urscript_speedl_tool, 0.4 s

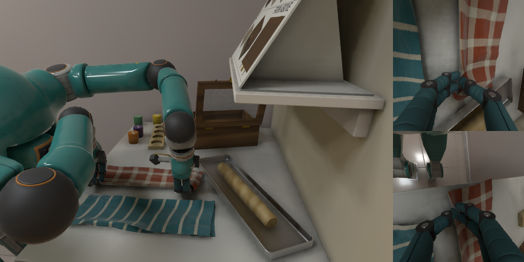R -282 425 682, -5 90 44, 16 -42 89, 0, tips 0 -8 146, 12 2 147, -12 3 148. L -24 428 654, 4 91 41, 12 -41 90, 0, tips 0 8 146, 12 -4 148, -12 -5 147. Base. Camera 1269, 1 37 93, 100 -2 0

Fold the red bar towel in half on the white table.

speedl(in_tool([0.001, -0.008, -0.014, 0.00, 0.00, 0.00]), a=5) # right
rq_move(171) # right
set_thumb([0.000, -0.118, 0.031]) # right
set_index([0.000, 0.123, 0.024]) # right
set_middle([0.000, 0.122, 0.025]) # right
speedl(in_tool([-0.001, -0.007, -0.015, 0.00, 0.00, 0.00]), a=5) # left
rq_move(176) # left
set_thumb([0.000, 0.120, 0.034]) # left
set_index([0.000, -0.116, 0.026]) # left
set_middle([0.000, -0.107, 0.023]) # left
set_base([0.000, 0.000, 0.000])
